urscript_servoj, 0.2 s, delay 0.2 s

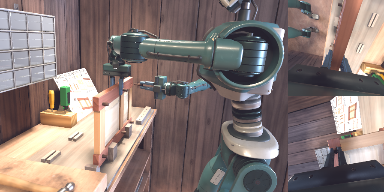R joints 1 56 -47 136 -55 -75 1, 420 -267 1035, 97 -22 0, 0 -1 -100, 12. L joints 91 -3 -91 64 91 -90 -24, 495 -73 1035, 0 0 -100, 100 -1 0, 24. Torso joints 465. Base. Camera 191 906 1279, 18 -95 -24, -98 -20 5
servoj([0.0119, 0.9854, -0.8194, 2.3774, -0.9600, -1.3041, 0.0125]) # right
rq_move(227) # right
servoj([1.5838, -0.0458, -1.5805, 1.1200, 1.5872, -1.5645, -0.4199]) # left
rq_move(200) # left
set_torso([0.465])
set_base([0.000, 0.000, 0.0000])

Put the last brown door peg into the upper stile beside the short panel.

servoj([0.0157, 0.9840, -0.8186, 2.3716, -0.9555, -1.3006, 0.0137]) # right
rq_move(255) # right
servoj([1.5833, -0.0460, -1.5820, 1.1200, 1.5852, -1.5629, -0.4193]) # left
rq_move(254) # left
